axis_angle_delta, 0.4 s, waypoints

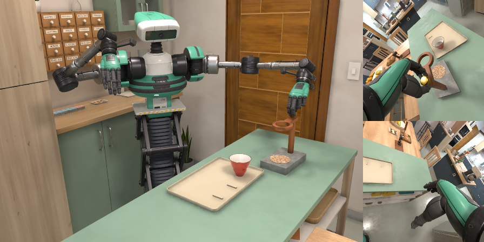R 464 -245 397, 0 0 -100, 100 0 0, 96, tips 15 -12 123, 21 106 124, 4 106 125, -13 107 122, -28 104 102. L 523 525 231, 0 0 -100, -64 77 0, 22, tips 16 -28 124, 24 -65 125, 6 -65 125, -10 -42 56, -22 -42 51. Base. Camera 1775 -296 674, -92 22 -31, 24 97 -3

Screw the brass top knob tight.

right position: 0.0 0.0 0.0; rotation: 0.67 0.72 0.15 0.2
left position: 0.1 0.0 0.1; rotation: 0.00 0.01 1.00 7.1; gripper: 2.3; thumb: 0.0 0.1 0.0; index: 0.0 -0.1 0.0; middle: 0.0 -0.1 0.0; ring: 0.0 0.0 0.0; little: 0.1 0.1 0.0
base: 0.0 0.0 0.0
